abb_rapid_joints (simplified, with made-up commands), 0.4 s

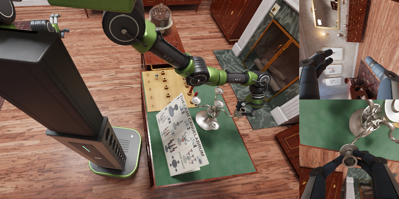R joints 79 43 42 -38 -74 -103, 147 -860 1021, 2 3 -100, 85 52 3, 19, tips 0 -19 145, 12 17 146, -12 17 146. L joints 14 -19 140 0 -81 0, 501 325 1233, 95 24 -18, -17 -4 -98, 80, tips 0 49 146, 12 -48 147, -12 -48 147. Torso joints 824. Base. Camera -347 -345 1817, 53 5 -85, 12 -99 2
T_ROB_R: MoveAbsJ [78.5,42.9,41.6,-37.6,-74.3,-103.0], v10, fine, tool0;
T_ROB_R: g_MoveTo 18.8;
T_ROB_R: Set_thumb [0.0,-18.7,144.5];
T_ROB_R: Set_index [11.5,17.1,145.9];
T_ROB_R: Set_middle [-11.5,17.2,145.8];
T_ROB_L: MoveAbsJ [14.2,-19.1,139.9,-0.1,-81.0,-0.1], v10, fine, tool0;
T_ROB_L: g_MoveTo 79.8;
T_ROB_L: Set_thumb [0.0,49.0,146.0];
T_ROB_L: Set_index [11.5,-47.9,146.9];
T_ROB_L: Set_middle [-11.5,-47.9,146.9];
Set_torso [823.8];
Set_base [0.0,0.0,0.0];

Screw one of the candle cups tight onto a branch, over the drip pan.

T_ROB_R: MoveAbsJ [78.6,41.5,44.2,-37.1,-72.3,-107.9], v30, fine, tool0;
T_ROB_R: g_MoveTo 23.5;
T_ROB_R: Set_thumb [0.0,-21.4,144.7];
T_ROB_R: Set_index [11.5,18.9,146.0];
T_ROB_R: Set_middle [-11.5,19.0,145.9];
T_ROB_L: MoveAbsJ [14.3,-19.1,139.9,-0.1,-81.1,-0.2], v10, fine, tool0;
T_ROB_L: g_MoveTo 79.9;
T_ROB_L: Set_thumb [0.0,49.2,146.0];
T_ROB_L: Set_index [11.5,-47.9,146.5];
T_ROB_L: Set_middle [-11.5,-47.9,146.5];
Set_base [-0.2,0.0,0.0];
